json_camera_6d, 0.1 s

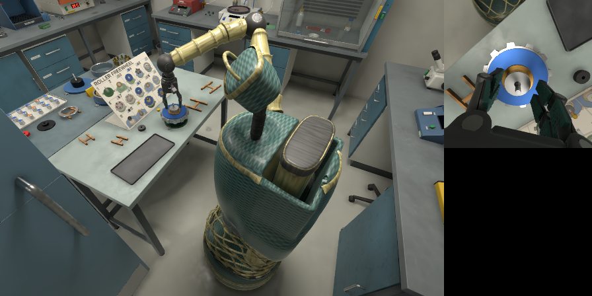R -275 -249 1186, -2 68 74, -98 12 -15, 63. Base. Camera 837, 2 -68 -74
{"arm": {"position": [-0.275, -0.249, 1.186], "rotation": [0.191, 0.725, -0.662, -0.981, 0.124, -0.147], "gripper": 0.063}, "base": [0.000, 0.000, 0.000]}

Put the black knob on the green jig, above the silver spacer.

{"arm": {"position": [-0.283, -0.268, 1.158], "rotation": [0.275, 0.716, -0.642, -0.961, 0.190, -0.201], "gripper": 0.063}, "base": [0.000, 0.000, 0.000]}
